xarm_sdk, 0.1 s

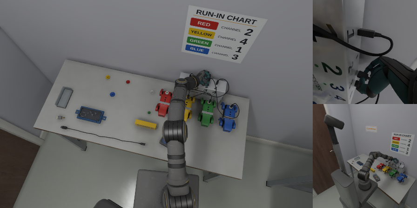R 672 -144 170, -2 -81 -58, 97 -15 18, 6, tips 15 26 90, 15 50 92, 6 38 52. Base. Camera 61 87 1245, 38 4 -92, 10 -100 0
arm.set_servo_cartesian([671.7, -144.2, 169.8, 163.0, 52.7, 67.4])
arm.set_gripper_position(59)
arm.move_thumb(15.3, 25.8, 90.1)
arm.move_index(15.1, 49.6, 91.6)
arm.move_middle(5.5, 38.2, 52.5)
base.move(0.0, 0.0, 0.0)

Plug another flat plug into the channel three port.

arm.set_servo_cartesian([671.1, -139.7, 164.6, 163.1, 52.6, 67.5])
arm.set_gripper_position(0)
arm.move_thumb(16.2, 36.3, 85.6)
arm.move_index(17.1, 39.1, 86.1)
arm.move_middle(5.5, 37.5, 53.0)
